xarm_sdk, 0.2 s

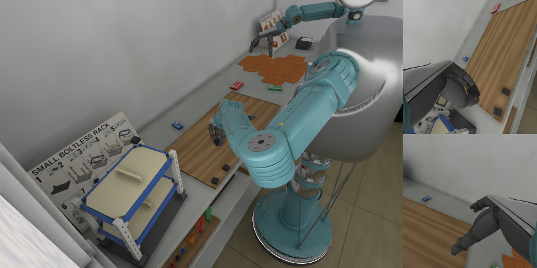R 412 -300 354, 7 39 -92, 99 -15 1, 96, tips 15 -12 123, 21 106 124, 4 106 125. L 358 276 216, -2 6 -100, -84 54 5, 22, tips 12 -24 124, 21 -61 125, 4 -62 124. Base. Camera 32 871 835, 43 -63 -65, -85 -52 -6
right.set_servo_cartesian([412.3, -299.5, 353.7, 179.1, -23.4, 81.7])
right.set_gripper_position(850)
right.move_thumb(15.1, -12.0, 123.1)
right.move_index(21.2, 105.6, 124.3)
right.move_middle(4.1, 106.3, 125.3)
left.set_servo_cartesian([358.5, 276.2, 215.8, 177.2, 2.3, -123.1])
left.set_gripper_position(198)
left.move_thumb(12.4, -23.9, 123.5)
left.move_index(20.8, -60.5, 125.2)
left.move_middle(4.2, -62.0, 124.0)
base.move(0.0, 0.0, 0.0)

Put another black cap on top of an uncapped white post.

right.set_servo_cartesian([411.5, -301.1, 353.8, 178.9, -23.5, 81.7])
right.move_thumb(15.0, -12.0, 123.1)
left.set_servo_cartesian([357.7, 274.8, 216.4, 177.2, 2.4, -123.1])
left.set_gripper_position(68)
left.move_thumb(13.2, -36.4, 120.6)
left.move_index(20.4, -53.1, 122.9)
left.move_middle(4.5, -56.1, 121.6)
base.move(-0.6, 19.9, 3.0)
